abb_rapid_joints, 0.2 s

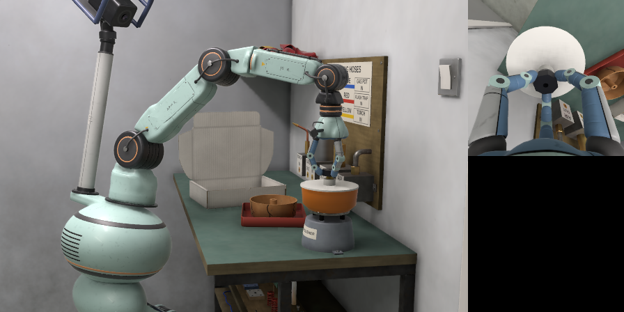R joints 71 36 61 11 79 -142, 209 -565 208, 1 0 -100, 36 93 0, 32, tips 0 -24 145, 20 12 145, -21 13 146. Torso joints 161. Base. Camera -1020 -1563 477, 66 74 -15, 75 -66 0
MoveAbsJ [71.0,35.8,61.4,11.3,79.2,-141.7], vmax, fine, tool0;
g_MoveTo 32.0;
Set_thumb [0.0,-23.6,145.2];
Set_index [20.5,12.5,145.4];
Set_middle [-20.5,13.3,145.8];
Set_torso [160.8];
Set_base [0.0,0.0,0.0];

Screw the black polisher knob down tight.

MoveAbsJ [71.1,35.7,61.5,11.2,79.0,-114.8], vmax, fine, tool0;
g_MoveTo 17.3;
Set_thumb [0.0,6.8,127.1];
Set_index [-16.1,-9.4,116.2];
Set_middle [16.8,-10.1,115.5];
Set_base [-0.1,0.1,0.0];
